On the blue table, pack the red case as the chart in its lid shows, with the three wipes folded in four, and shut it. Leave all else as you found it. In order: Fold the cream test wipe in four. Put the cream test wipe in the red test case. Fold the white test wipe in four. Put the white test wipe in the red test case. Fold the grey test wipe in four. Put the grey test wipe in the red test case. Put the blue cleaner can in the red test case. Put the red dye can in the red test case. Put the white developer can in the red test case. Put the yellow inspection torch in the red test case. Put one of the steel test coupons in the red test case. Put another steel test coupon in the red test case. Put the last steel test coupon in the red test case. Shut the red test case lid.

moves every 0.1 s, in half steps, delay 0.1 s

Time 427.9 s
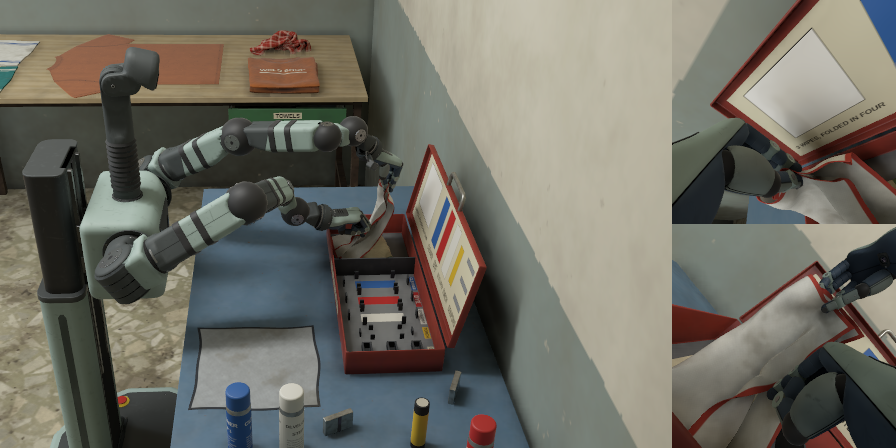C531 R524763676552584513582446521000t518537567i515538604m505537563r492534556e458704608 L541736686505600502413505451000t509469605i516461604m503458608r489462602e447701682

R491506500497500512500
R491506500496500511500
R492506502496500511500
R492506502496500511500
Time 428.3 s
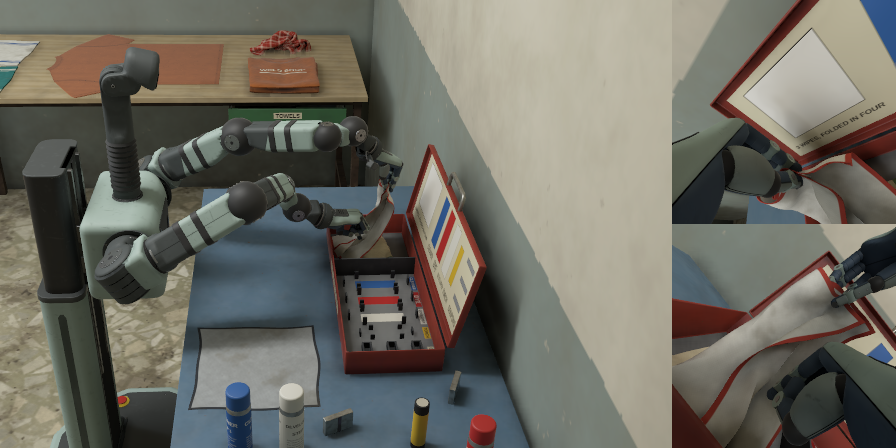C531 R522765676544589511587455522000t518537567i515538604m505537563r492534556e458704608 L541736686505600502413505451000t509469605i516461604m503458608r489462602e447701682

R491506500498500510500
R490504498498500510500
R490504498498500510500
R491504500498500510500
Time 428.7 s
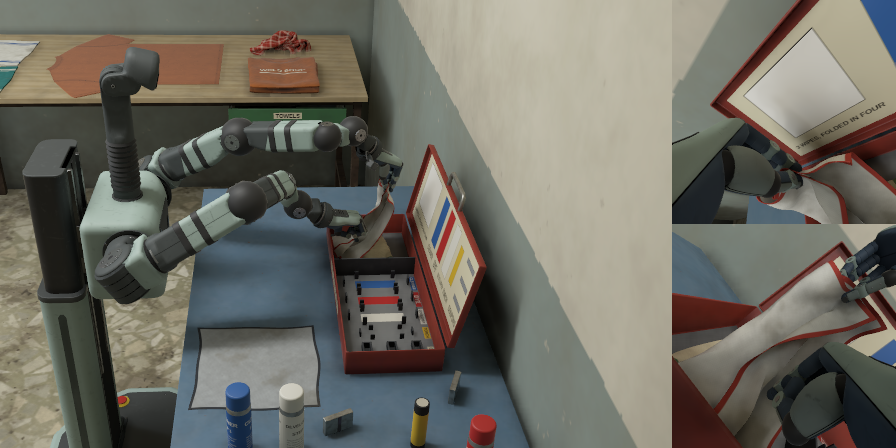C531 R521767676536593509590463523000t518537567i515538604m505537563r492534556e458704608 L541736686505600502413505451000t509469605i516461604m503458608r489462602e447701682

R489506501498500510500
R489506501498500510500
R491504500498500510500
R490502498498500510500
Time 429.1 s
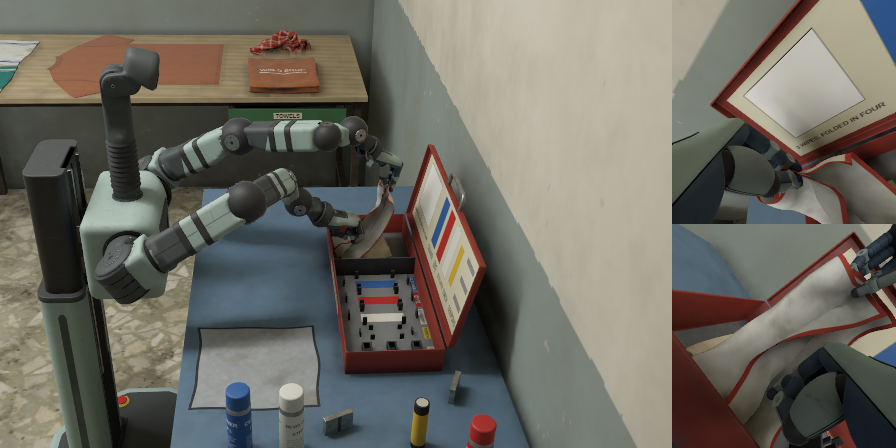C531 R519768676529595507592470523000t518537567i515538604m505537563r492534556e458704609 L541736686505600502413505451000t509469605i516461604m503458608r489462602e447701682

R488502499497500508500
R488502499497500508500
R488502499499500507500
R488500497498500505500
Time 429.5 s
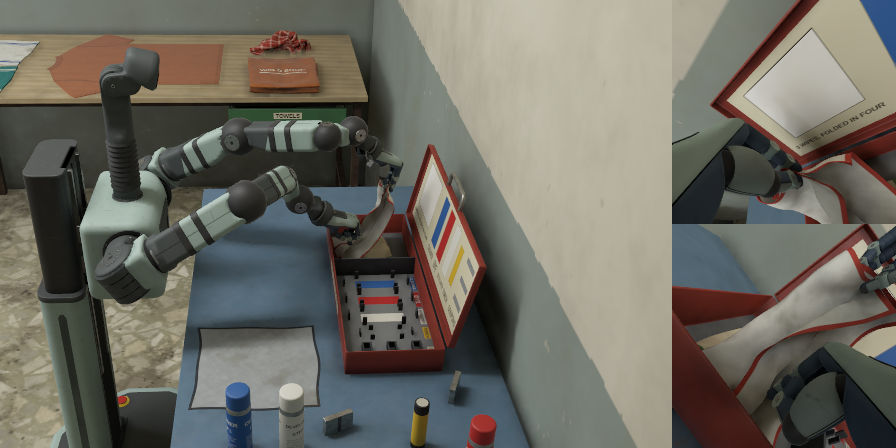C531 R516769676522597505594477524000t518537567i515538604m505537563r492534556e457704609 L541736686505600502413505451000t509469605i516461604m503458608r489462602e447701682

R487500495498500505500
R488500497498500505500
R489500496498500505500
R489500496498500505500
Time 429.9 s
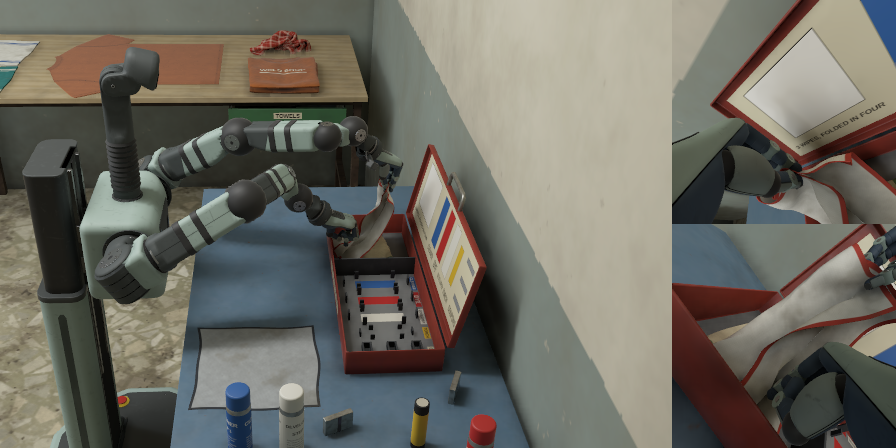C531 R514770675518598504595481524000t518537567i515538604m505537563r492534556e457703609 L541736686505600502413505451000t509469605i516461604m503458608r489462602e447701682

R489500494499500507500
R489500494499500507500
R490500492498500505500
R491498491
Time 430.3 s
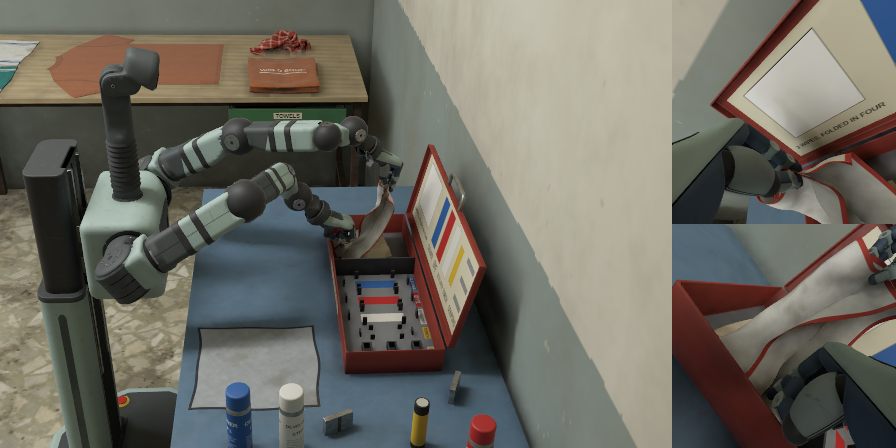C531 R512770674513599503596486524000t518537567i515538604m505537563r492534556e457703608 L541736686505600502413505451000t509469605i516461604m503458608r489462602e447701682

R493498490501500502500
R495500489
R495500489
R494500487498500501500
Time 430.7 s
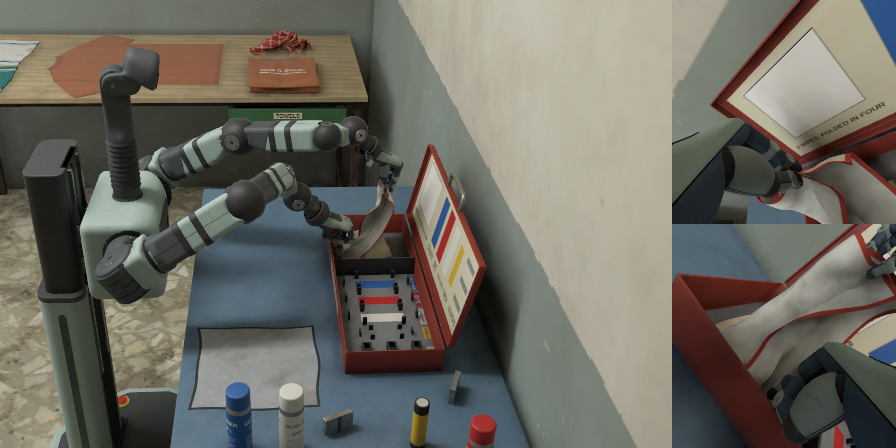C531 R511770672512599503596488524000t518537567i515538604m505537563r492534556e457702606 L541736686505600502413505451000t509469605i516461604m503458608r489462602e447701682

R494500487
R496500486
R497502488
R497502493501498502500
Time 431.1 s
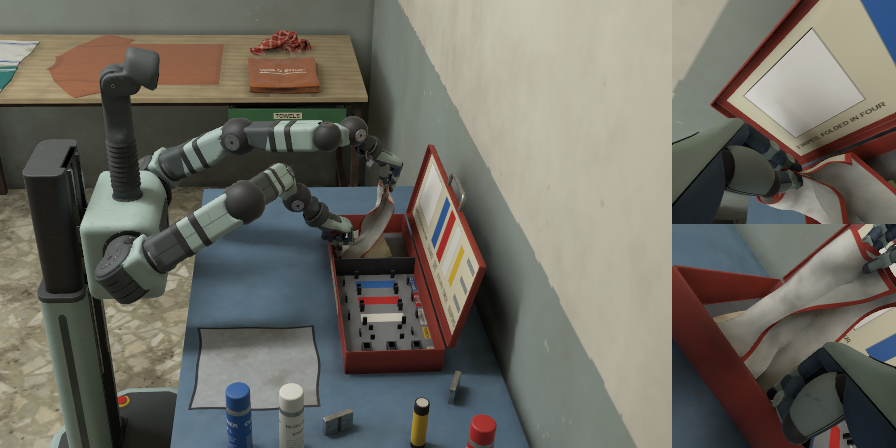C531 R510770670511599502596489524000t518537567i515538604m505537563r492534556e457701604 L540736686505600502413505451000t509469605i516461604m503458608r489462602e447701682

Rt499499501
R499502498500500500500
hold
R497500499
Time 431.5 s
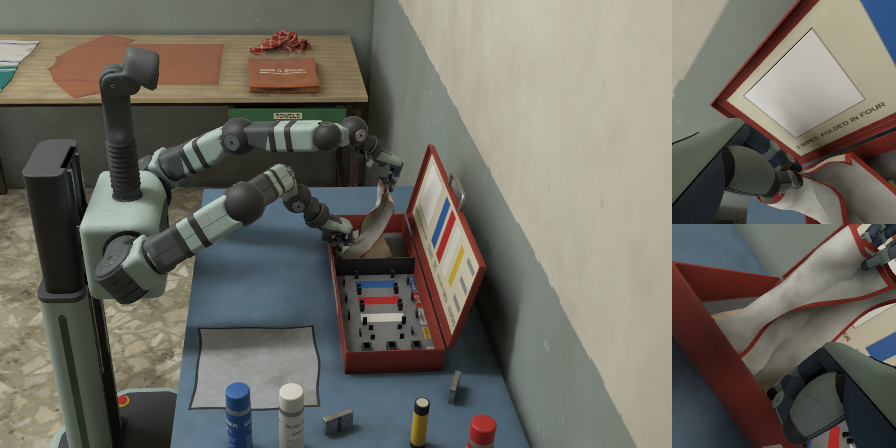C531 R510770669510599503596490525000t518537567i515538604m505537563r492534556e457701603 L541736686505600502413505451000t509469605i516461604m503458608r489462602e447701682

R495494498499496498500 L494494501
R495484498499490498500 L491488500
R495474498500488500500e502498479 L488484499500502500500
R493472499500488500500t500501500i500501501 L487484500
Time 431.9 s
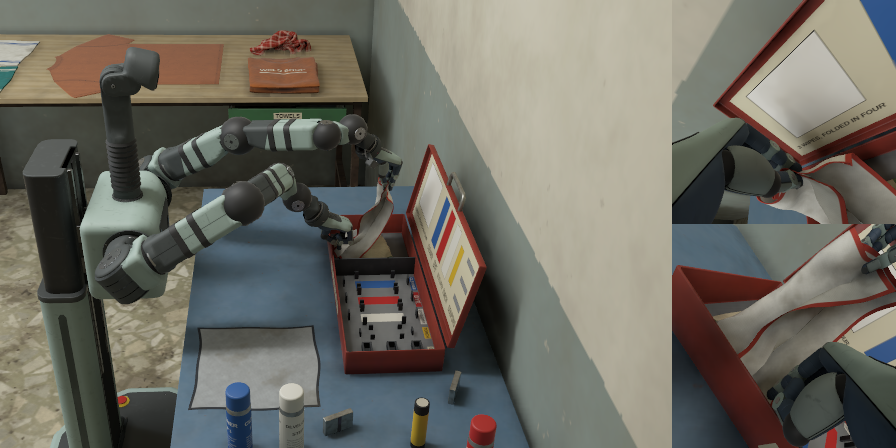C531 R510767668510599503595489529000t517536568i515538604m505537563r492534556e457700601 L540734686505600502413505452000t509469605i516461604m503458608r489462602e446700682

R493472499500486500500 L487484501500502500500
R493472499502484499500 L487484501500502500500
R493472499502484499500i500502501 L488484499500502500500
R495472498499484498500 L488484499500504500500
